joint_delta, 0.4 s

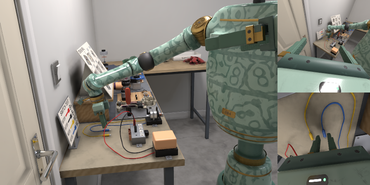R joints 50 48 -50 60 102 -106 -119, 470 -453 41, -14 7 -99, -41 -91 -1, 24. L joints 48 62 -16 104 -71 82 -77, 444 245 473, 21 -95 -22, -97 -18 -13, 110. Torso joints 433. Base. Camera 801 548 533, -44 -84 -31, -88 48 -5

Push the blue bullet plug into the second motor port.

R521470495435514470483500 L500500500499500501499500 B500500500
